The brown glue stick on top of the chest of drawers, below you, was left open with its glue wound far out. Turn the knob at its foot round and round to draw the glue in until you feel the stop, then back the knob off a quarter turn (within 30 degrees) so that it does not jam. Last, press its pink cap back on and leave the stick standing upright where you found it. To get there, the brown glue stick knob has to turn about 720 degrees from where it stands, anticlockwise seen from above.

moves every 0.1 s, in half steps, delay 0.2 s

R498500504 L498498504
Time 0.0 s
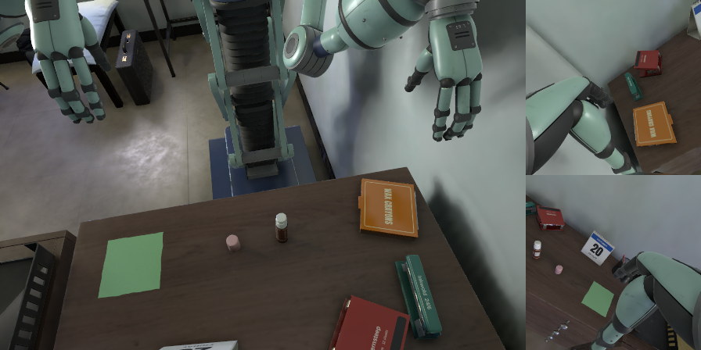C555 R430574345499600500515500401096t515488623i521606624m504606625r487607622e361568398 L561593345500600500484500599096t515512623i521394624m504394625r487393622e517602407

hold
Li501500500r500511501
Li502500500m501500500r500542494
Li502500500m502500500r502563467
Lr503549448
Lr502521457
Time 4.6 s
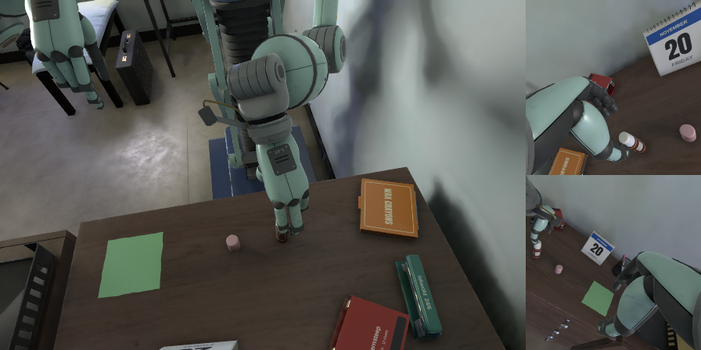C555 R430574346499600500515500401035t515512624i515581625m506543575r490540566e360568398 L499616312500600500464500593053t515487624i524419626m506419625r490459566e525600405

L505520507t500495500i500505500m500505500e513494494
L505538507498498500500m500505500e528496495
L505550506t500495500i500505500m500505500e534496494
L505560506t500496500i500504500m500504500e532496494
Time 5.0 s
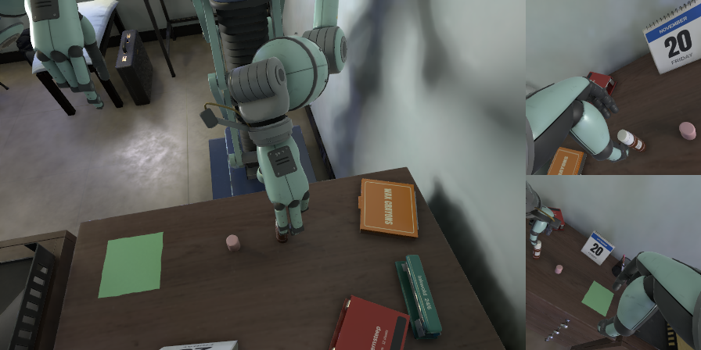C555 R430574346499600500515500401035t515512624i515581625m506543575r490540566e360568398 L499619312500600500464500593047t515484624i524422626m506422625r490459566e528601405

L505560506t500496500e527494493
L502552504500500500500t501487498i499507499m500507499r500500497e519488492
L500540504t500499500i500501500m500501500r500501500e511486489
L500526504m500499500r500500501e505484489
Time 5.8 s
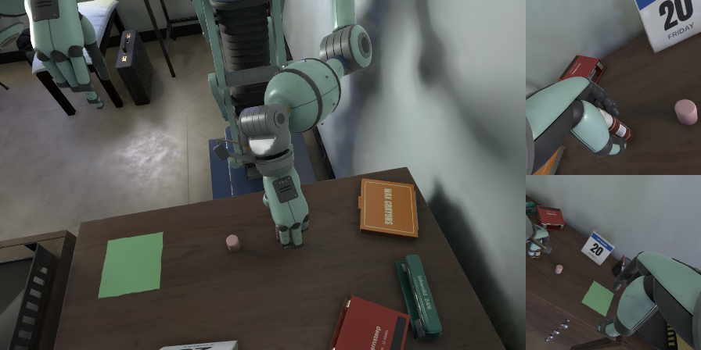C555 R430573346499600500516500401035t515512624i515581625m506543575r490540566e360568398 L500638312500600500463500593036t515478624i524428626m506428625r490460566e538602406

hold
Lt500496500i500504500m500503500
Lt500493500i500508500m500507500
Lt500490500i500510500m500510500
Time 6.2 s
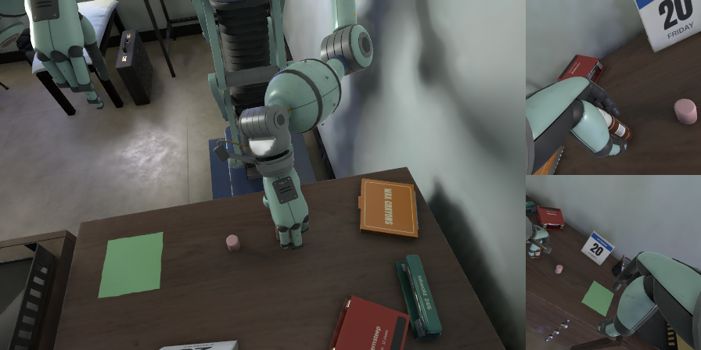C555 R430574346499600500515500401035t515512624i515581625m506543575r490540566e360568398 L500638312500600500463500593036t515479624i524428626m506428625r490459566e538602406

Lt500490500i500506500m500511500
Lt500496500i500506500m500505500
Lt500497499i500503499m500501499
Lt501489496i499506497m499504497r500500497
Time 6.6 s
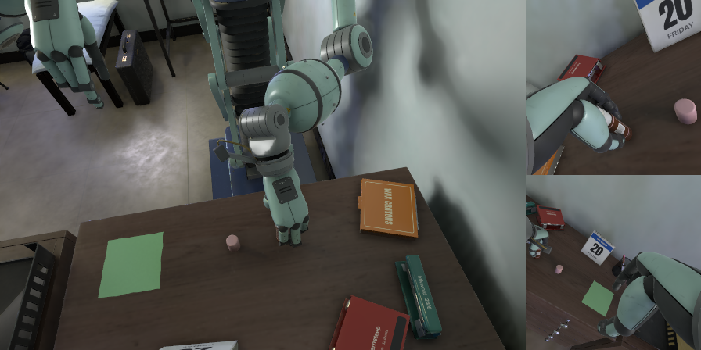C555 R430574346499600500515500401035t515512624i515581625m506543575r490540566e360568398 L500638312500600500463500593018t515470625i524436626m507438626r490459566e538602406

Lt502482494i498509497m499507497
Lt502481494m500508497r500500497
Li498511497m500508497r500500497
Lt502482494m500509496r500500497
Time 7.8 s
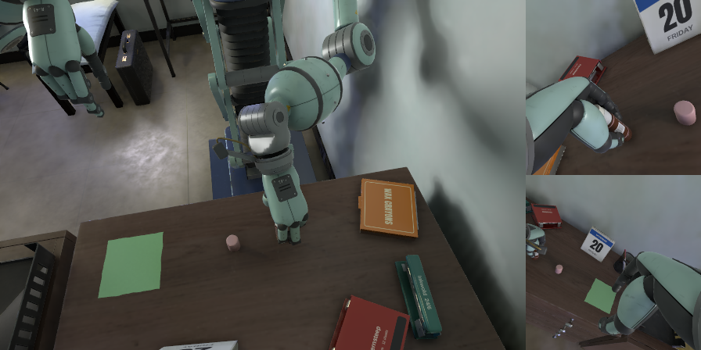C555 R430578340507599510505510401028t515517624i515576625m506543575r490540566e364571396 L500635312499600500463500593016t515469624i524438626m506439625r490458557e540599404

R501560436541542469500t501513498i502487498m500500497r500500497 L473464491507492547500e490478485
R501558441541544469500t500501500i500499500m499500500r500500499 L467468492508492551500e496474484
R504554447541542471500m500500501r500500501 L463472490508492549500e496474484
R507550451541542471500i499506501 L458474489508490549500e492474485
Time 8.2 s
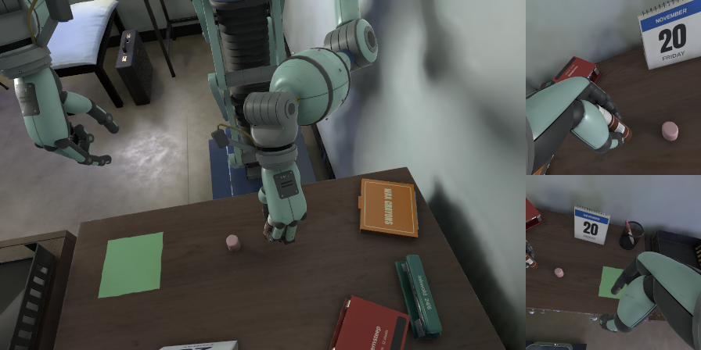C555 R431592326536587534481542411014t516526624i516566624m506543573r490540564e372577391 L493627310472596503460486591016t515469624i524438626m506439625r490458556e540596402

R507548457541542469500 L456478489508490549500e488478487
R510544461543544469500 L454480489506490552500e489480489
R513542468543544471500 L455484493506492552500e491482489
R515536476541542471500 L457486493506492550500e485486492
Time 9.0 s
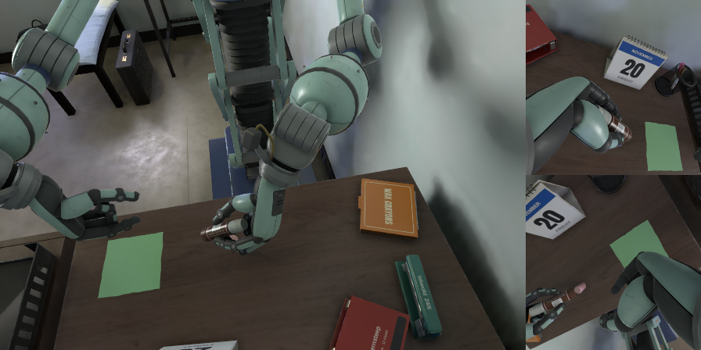C555 R438609308589532532475594476022t515521624i515572625m506543574r490540566e391583383 L472618304413549504474449582016t515469624i524438626m506438625r490458556e541595401

R527518503537538474500 L481490510507492547500e485510506
R525512505530532479500 L489492513507492542500
R521506506521522486500 L495492513504494534500
R515502506509510493500 L498494514503496524500
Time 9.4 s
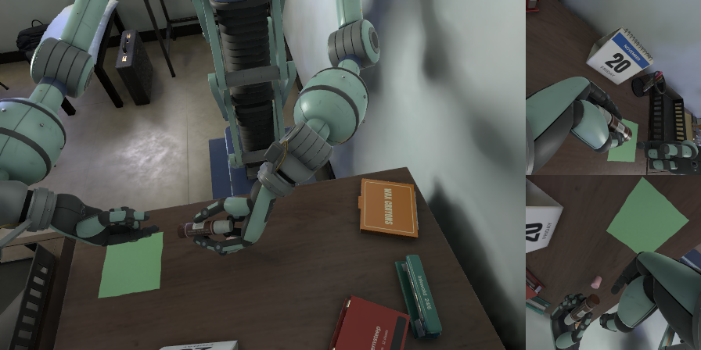C555 R443614305599505509494599511022t515521624i515572625m506543574r490540566e394589385 L466616304401515499490438578016t515469624i524438626m506438625r490458556e541601405

R509500507 L499494510502496514500e488496497
L501494508e491486489
hold
R501496508
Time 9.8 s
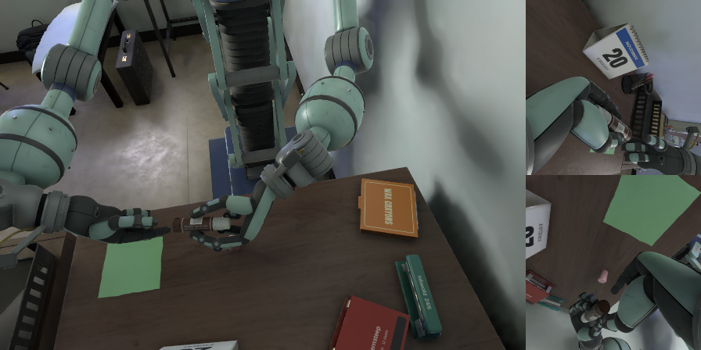C555 R446615305600499502500598518022t515521624i515572625m506543574r490540566e395591386 L465615306400499496498435576016t515469624i524438626m506438625r490458556e541604407

L501498506
R505496509t500501500i500499500
R513496509500502502500t501508499i501493499m500500499r500500499
R521498510t500502500i500498500m500500501r500499500
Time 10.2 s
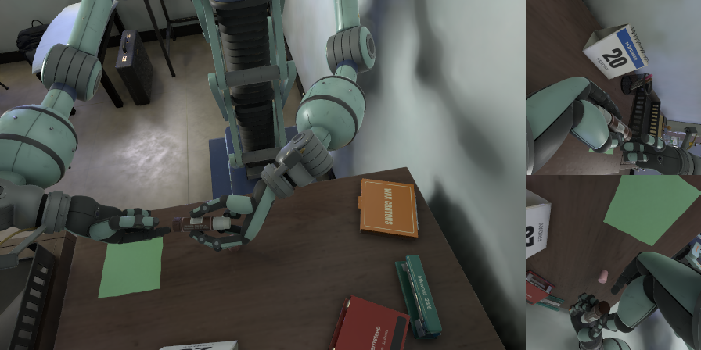C555 R446615305600500502500598517022t515521624i515572625m506543574r490540566e395591386 L465615306400499496498436576016t515469624i524438626m506438625r490458556e541604407

R531498511500502502500t500504499i500496499m500500501r500499500
R531496509498502504500t499499500i499501500r500500501
R523496507
R511498507
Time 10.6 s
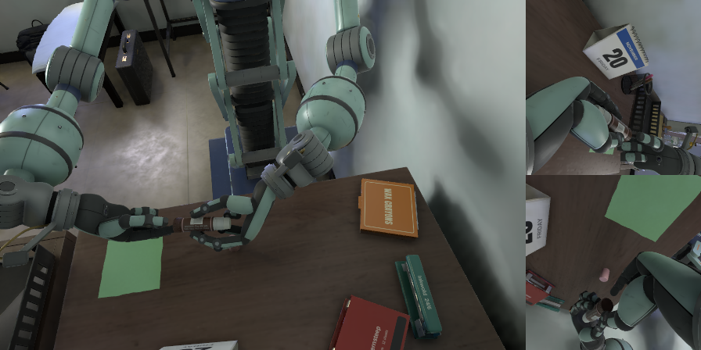C555 R452615305600501501499598518015t515526624i515568625m506543575r490540566e396593386 L465615306400499496498436576016t515469624i524438626m506438625r490458556e541604407

hold
hold
hold
hold
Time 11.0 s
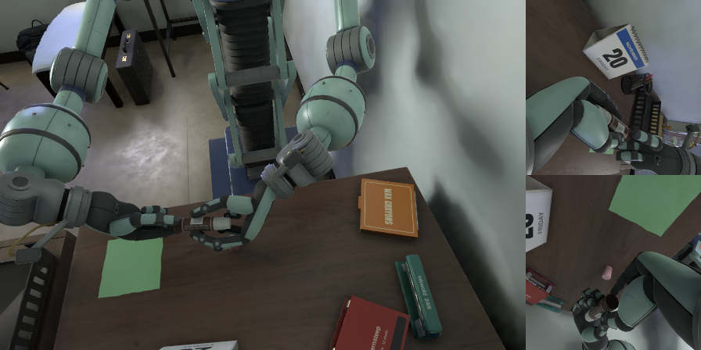C555 R454615305600503501497599517016t515525624i515569625m506543575r490540567e397593386 L465615306400499496498436576016t515469624i524438626m506438625r490458556e541604407

Rt500502500i500498500
Rt500504500i500496500
hold
Rt500503500i500496500
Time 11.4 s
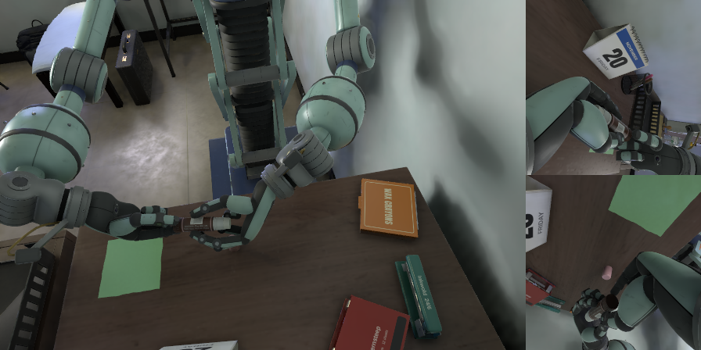C555 R454615305600502501497599517015t515526624i515568625m506543575r490540567e397593386 L465615306400499496498436576016t515469624i524438626m506438625r490458556e541604407

Rt500503500i500496500
Rt500499500i500499500
Rt501503499i501496499m500500499r500500499
Rt501508498i501492498m500500497r500500497
Ri501493498
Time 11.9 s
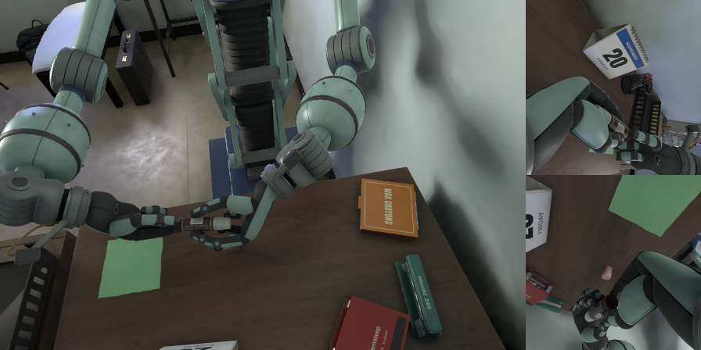C555 R454615305600503501497598517011t515528624i515565625m506543574r490540566e397593386 L465615306400499496498436576016t515469624i524438626m506438625r490458556e541604407

Rt500508498i501493498m500500497r500500497
Rm500500497r500500497
Ri501493498m500500497r500500497
Rm500500497r500500497
hold
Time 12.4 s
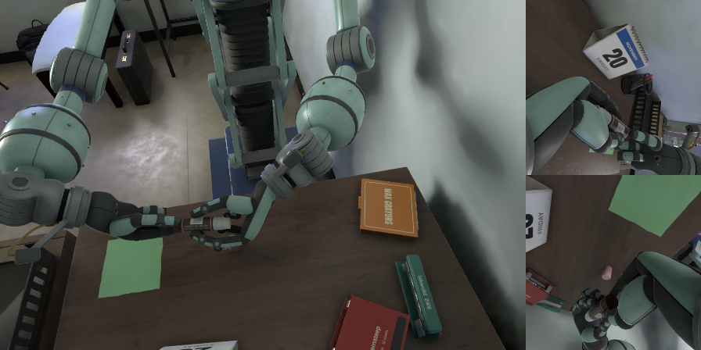C555 R454615305600503501497598517009t515529624i515564625m507544570r490540562e397593386 L465615306400499496498436576016t515469624i524438626m506438625r490458556e541604407

Rm500500497r500501497 Li498513496r500499500
hold
Rm500500497r500501498
hold
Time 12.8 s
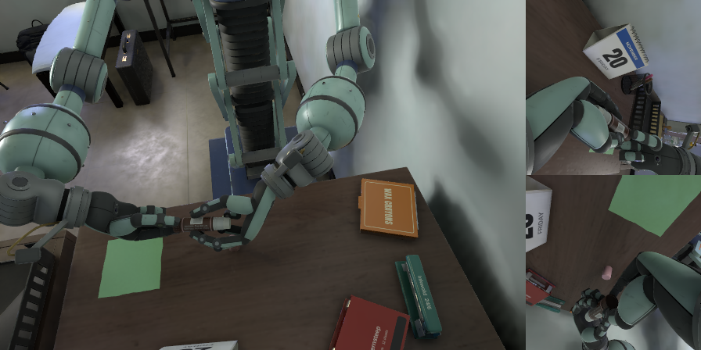C555 R454615305600503501497598517009t515529624i515564625m507544566r490541558e397593386 L465615306400499496498436576015t515469624i525438626m506438625r490457556e541604407

Rm500501498r500501499
hold
hold
Rt502507498m500501499r500501499
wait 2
Rt500504499i501496499m500499502r500499501
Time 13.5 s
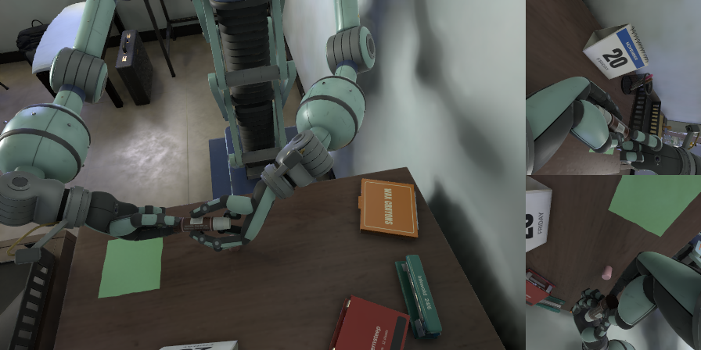C555 R454615305600503501497599517010t515529624i515564625m507545563r490543556e397593386 L465615306400499496498436576015t515469624i525438626m506439625r490457556e541604407

Rt499496500i500504500m500499503r500499503
Rt498496500i502505500
Rt493498500i506503500m500500502r500500503
Rt488502500i512498500m500500502 Lt504480494i497513495
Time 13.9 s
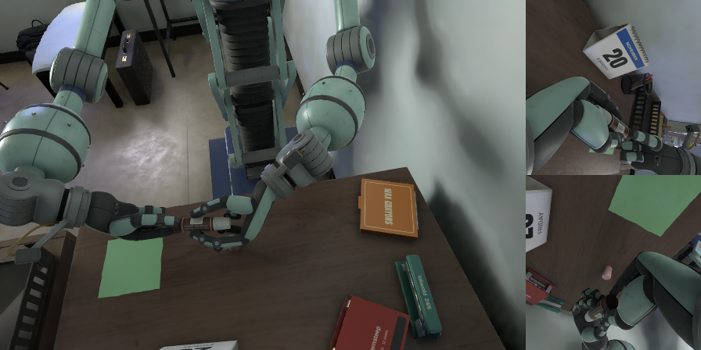C555 R454615305600503501497599517013t515527624i516566625m507544565r490542558e397593386 L465615306400499496498436576015t515469624i525438626m506438625r490457556e541604407

Rt486506500i513493500m500500502
Rt491508500i509492500m500500502r500499501
Rt498508500i501492499r500499501
Rt505510499i495491498m500500501
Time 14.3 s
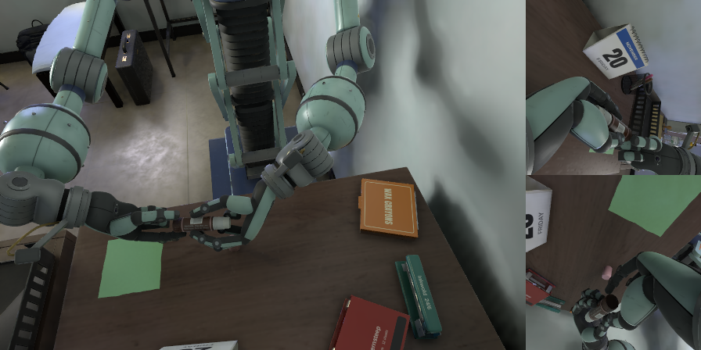C555 R454615305600502501497599517009t501530624i530564625m507544567r490542560e397593386 L465615306400499496498436576016t515469624i524439625m506439625r490457556e541604407

Rt508510499i494490498m500500501r500500501
Rt508505500i495493498
Rt509504500i496494498r500500501
Rt509504499i495494497 Lt502479493m500507498
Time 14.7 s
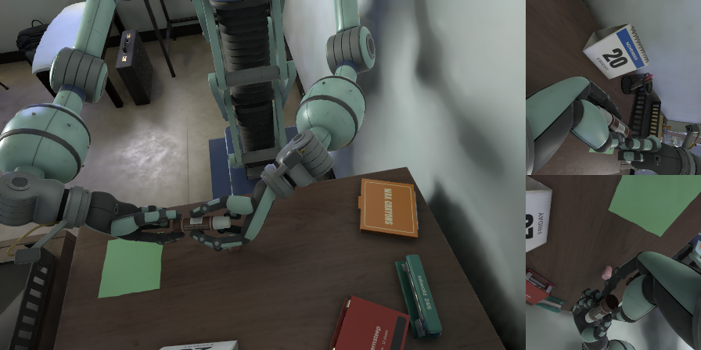C555 R454615305600503501497598517000t501536624i528558625m507544569r490541561e397593386 L465615306400499496498436576016t516470624i524439625m506439624r490457556e541604407

Rt509505498i494494497m500500501
Rt510506498i494494497
Rt510507497i494493497
Rt510508497i495493497
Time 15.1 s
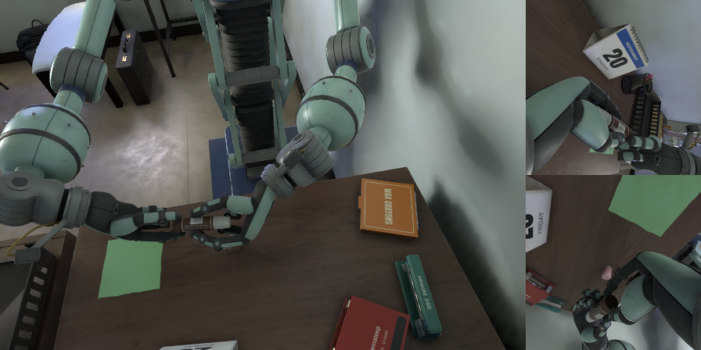C555 R454615305600503501497599517006t506532624i524561625m507544570r490541562e397593386 L465615306400499496498436576016t516470624i524439625m507439625r490457556e541604407

Rt509510497i496492497
hold
Rt503499499i498502500
Rt501496499i498505500
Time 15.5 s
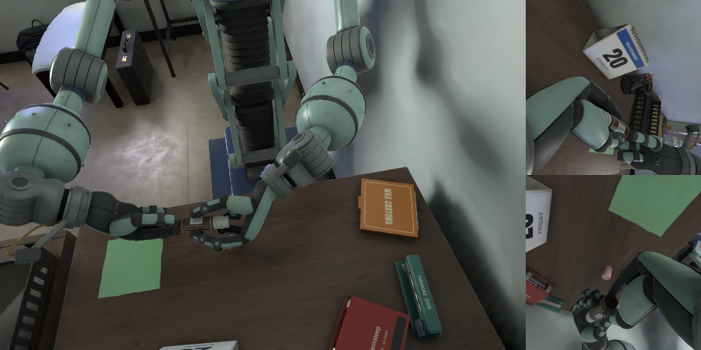C555 R454615305600503501497599517009t515529624i517563625m507544570r490541562e397593386 L465615305400499496497436576016t516470624i524439625m507439625r490457556e541604407

Rt501496500
Rt495497500i503503500r500500501
Rt489501500i510499500
Rt485506500i515495500
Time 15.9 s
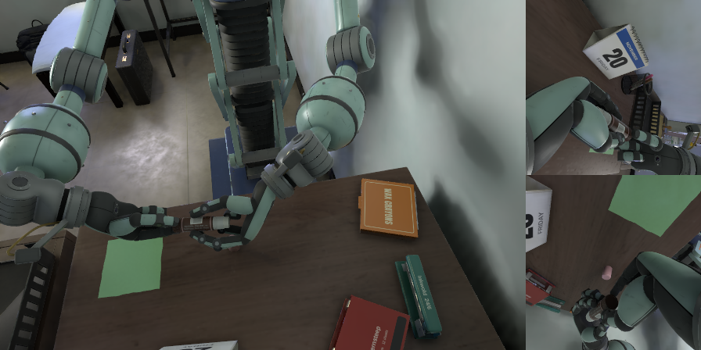C555 R454615305600503501497599517015t516526624i515568625m507544570r490541562e397593386 L465615306400499496498436576016t515469624i524439625m507439625r490457556e541604407

Rt487508500i513493500
Rt494508500i505492500
Rt503509500i498491499
Rt508510499i494490498
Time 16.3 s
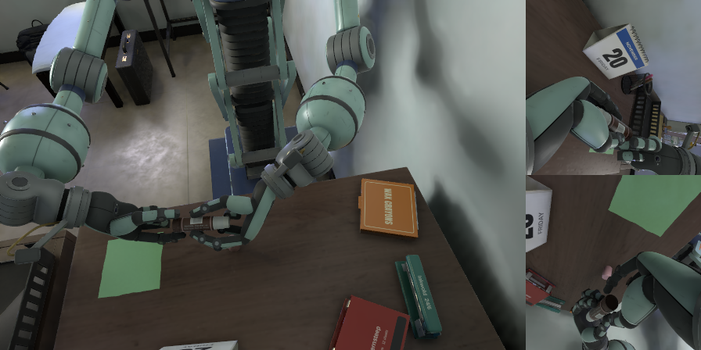C555 R454615305600502501497599517007t499531624i531563625m507544570r490541563e397593386 L465615306400499496498436576016t515469624i524439625m507439625r490457556e541604407

Rt509506500i494493498
hold
Rt508504499i495494497
Rt509505498i495494497
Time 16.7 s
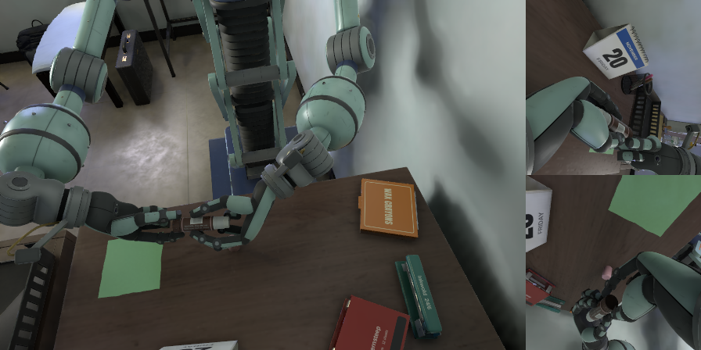C555 R454615305600503501497599517001t502536624i528558625m507544570r490541563e397593386 L465615306400499496498436576016t515469624i524439625m507439625r490457556e541604407

Rt510506498i494494497
Rt510507497i494494497
Rt510508497i494493497
Rt510509497i495492497
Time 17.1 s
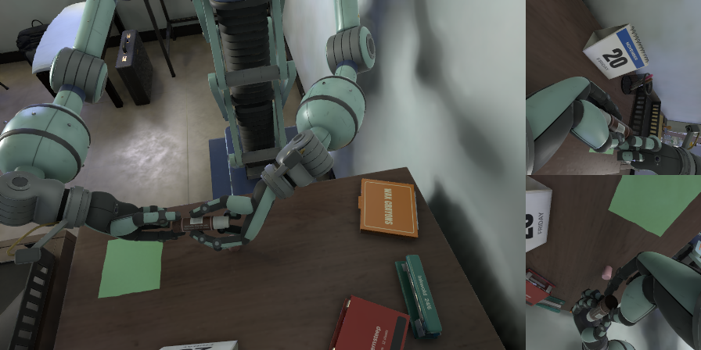C555 R454615305600503501497599517006t507532624i523562625m507544570r490541563e397593386 L465615306400499496498436576016t515469624i524439625m507439625r490457556e541604407

Rt508510497
Rt504500499i498501500
Rt502498499i499504500
Rt501496500i499505500
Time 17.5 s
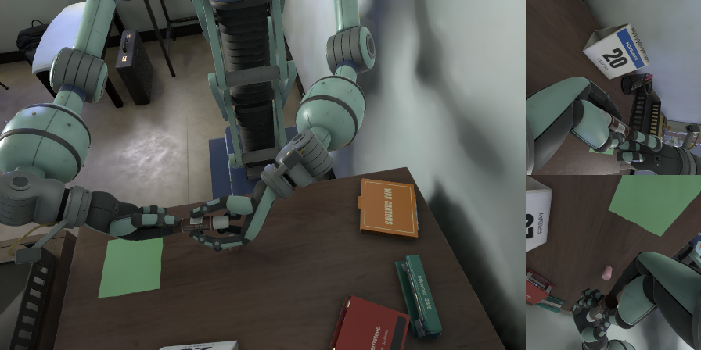C555 R454615305600503501497599517010t515529624i515563625m507544570r490541563e397593386 L465615305400499496497436576016t515469624i524439625m507439625r490457556e541604407

Rt498497500i501504500
Rt492499500i508501500
Rt486504500i513496500
Rt485507500i514493500
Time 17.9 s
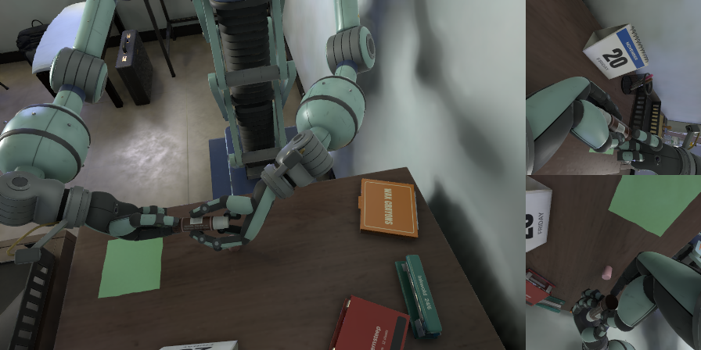C555 R454615305600503501497599517016t515525624i516569625m507544570r490541563e397593386 L465615306400499496498436576016t515469624i524439625m507439625r490457556e541604407

Rt491508500i508492500
Rt500509500i501492499
Rt506510499i495490498
Rt508510499i494490498 Lm499508496
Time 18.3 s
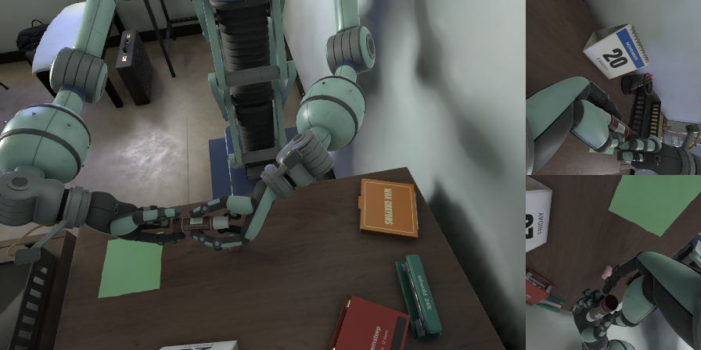C555 R454615305600502501497599517005t499533624i531561625m507544570r490541563e397593386 L465615306400499496498436576016t515469624i524439625m507439625r490457556e541604407

Rt508505500i496494499
Ri495494498
Rt509504499i495494497
Rt510505498i494494497
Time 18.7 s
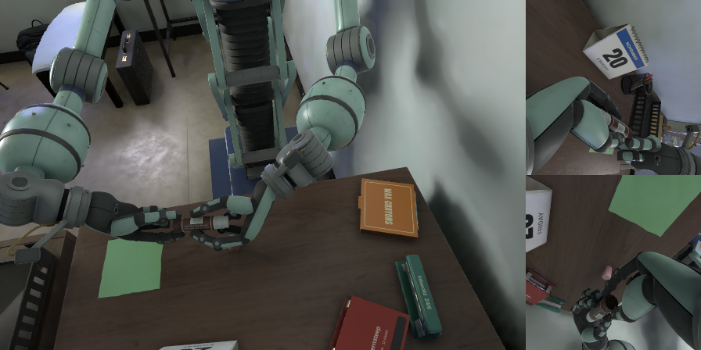C555 R454615305600503501497598517001t502536624i528558626m507544570r490541563e397593386 L465615306400499496498436576015t515470624i524439625m506439625r490457556e541604407

Rt511505498i494494497
Rt511507497i494493497
Rt510508497i494492497
Rt509509497
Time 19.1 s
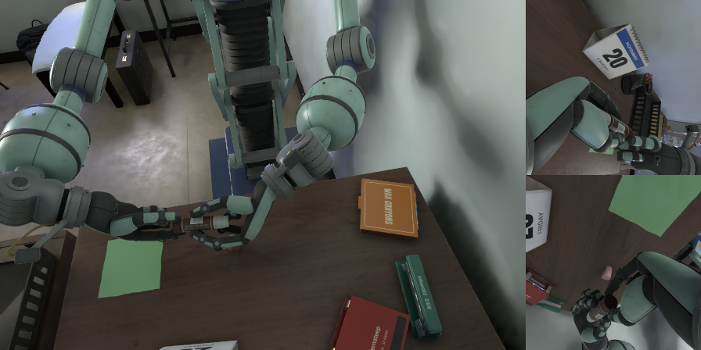C555 R454615305600503501497599517007t508531624i522562626m507544570r490541563e397593386 L465615306400499496498436576015t516470624i524439625m506439625r490457556e541604407

Rt507510497i498491497
Rt503499500i499502500
Rt501496500i499505500
Rt500496500i500505500
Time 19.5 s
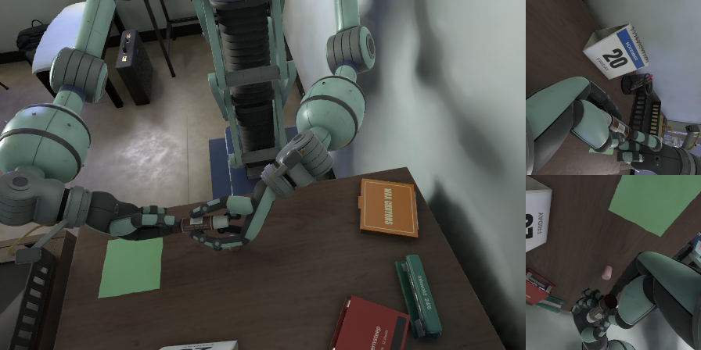C555 R454615305600503501497599517010t516529624i515564625m507544570r490541563e397593387 L465615305400499496497436576015t516470624i524439625m506439625r490457556e541604407

Rt494498500i504503500
Rt488502500i511499500
Rt484506500i514494500 Lt501479493
Rt489508500i511492500
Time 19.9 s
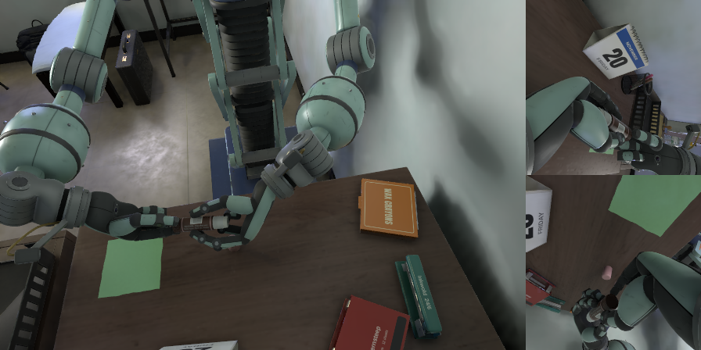C555 R454615305600503501497599517016t512525624i518569625m507544570r490541563e397593386 L465615306400499496498436576015t516470624i524439625m506439625r490457556e541604407

Rt497508499i504492499
Rt504510499i497491498
Rt508510499i494490498
Rt508506500i495493498
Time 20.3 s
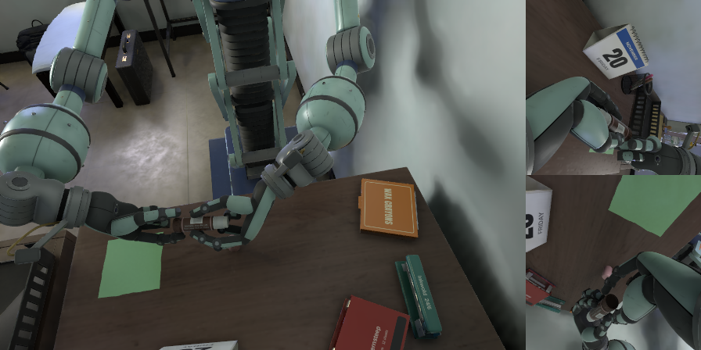C555 R454615305600502501497599517002t500534624i530559625m507544570r490541563e397593386 L465615306400499496498436576015t514469624i524439625m506439625r490457556e541604407

hold
Rt508505499i495494498
Rt509505498i494494497
Rt511505498i494494497
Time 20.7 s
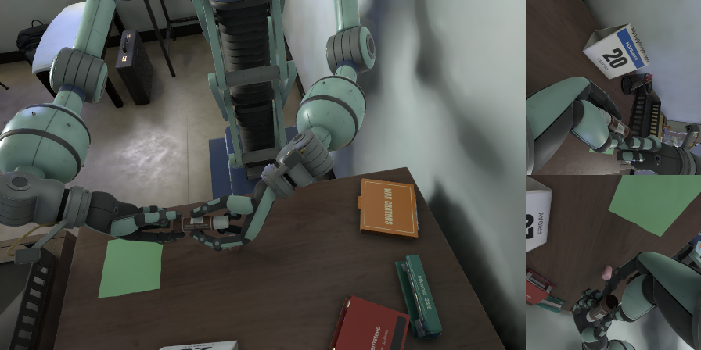C555 R454615305600503501497599517001t503535624i528559625m507544570r490541563e397593386 L465615306400499496498436576015t514469624i524439625m506439625r490457556e541604407

Rt511506498i494493497
Rt511508497i494493497
R501496506t509509497i494492497
Rt507510496i497491497
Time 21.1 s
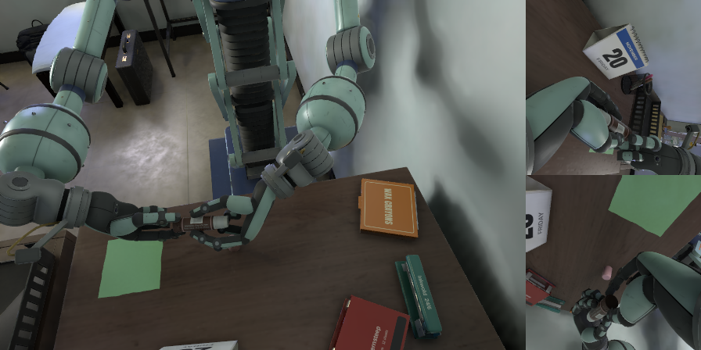C555 R454615305600503501497598517008t510530624i521563625m507544570r490541563e397593386 L465615306400499496498436576015t514469624i524439625m506439625r490457556e541604407

Rt502499499i498501500
Rt501496500i499504500
Rt500496500i499505500
Rt497497500i503503500
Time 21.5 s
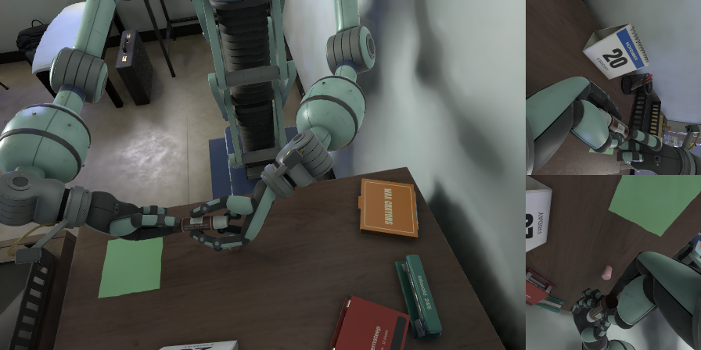C555 R454615305600503501497598517011t516528624i515565625m507544570r490541563e397593386 L465615305400499496497436576015t514469624i524439625m506439625r490457556e541604407

Rt490500500i509500500
Rt485504500i514495500
Rt486508500i513493500 Lt504479493
Rt493508500i507492500
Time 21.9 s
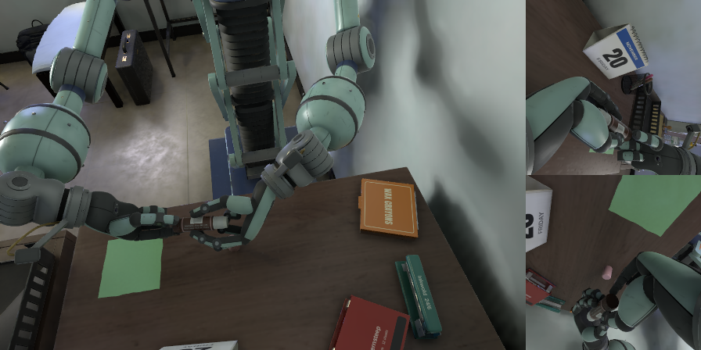C555 R454615305600502501497599517015t509526624i521568625m507544570r490541563e397593386 L465615306400499496498436576015t514469624i524439625m506439625r490457556e541604407

Rt501509500i499492499
Rt507510499i494490498
Rt508509499i494491497
Rt508505500i495493498
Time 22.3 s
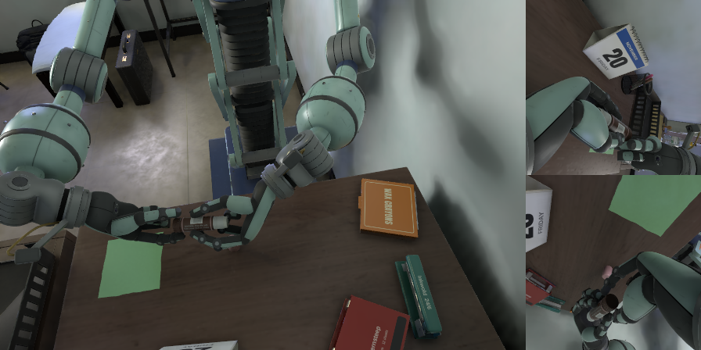C555 R454615305600502501497599517001t501536624i530559625m507544570r490541563e397593386 L465615306400499496498436576015t515469624i524439625m506439625r490457556e541604407

Rt509504499i496494497
Rt510504498i495494497
Rt509505498i494494497
Rt510506498i494494497
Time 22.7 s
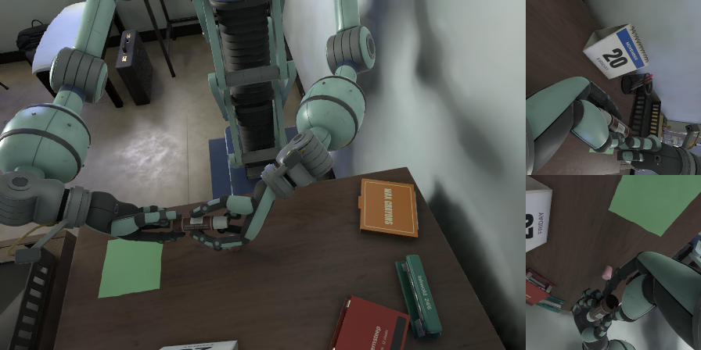C555 R454615305600503501497599517002t504535624i527560625m507544570r490541563e397593386 L465615306400499496498436576015t515469624i524439625m506439625r490457556e541604407

Rt510507497i494493497 L501496506
Rt510508497i495492497
Ri496491497
Rt506510497i498491498
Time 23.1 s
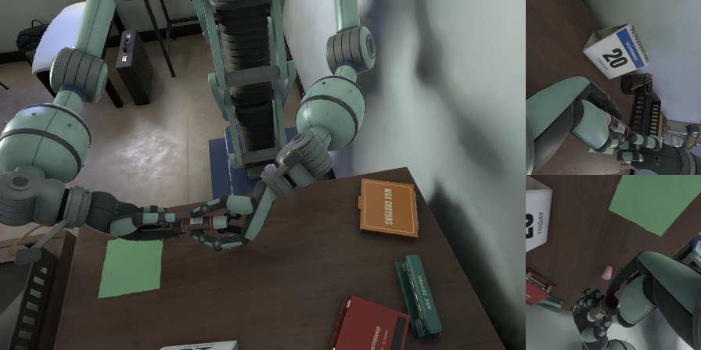C555 R454615305600503501497599517009t512530624i519563625m507544570r490541563e397593386 L465615306400499496498436576015t515470624i524439625m506439625r490457556e541604407

Rt502498500i498503500
Rt501495500i499505500
Rt499496500i501504500 Lt502479492i497513495m501507497
Rt492498500i506502500
